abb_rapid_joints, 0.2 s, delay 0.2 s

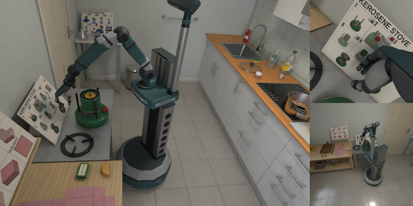R joints 11 28 103 21 14, 622 -86 196, -11 17 -98, 91 -37 -17, 26, tips 15 27 124, 21 67 125, 4 67 125. Torso joints 706. Base. Camera 834 1046 1070, -51 -61 -61, -81 58 10
MoveAbsJ [11.0,27.9,102.9,21.3,14.1], vmax, fine, tool0;
g_MoveTo 25.5;
Set_thumb [14.9,26.7,124.4];
Set_index [21.0,67.2,125.3];
Set_middle [4.0,67.3,125.3];
Set_torso [705.8];
Set_base [0.0,0.0,0.0];

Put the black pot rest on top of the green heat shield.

MoveAbsJ [1.3,35.1,104.4,7.4,-6.3], vmax, fine, tool0;
g_MoveTo 25.8;
Set_thumb [15.1,26.7,124.4];
Set_index [21.0,66.9,125.3];
Set_middle [4.1,66.9,125.2];
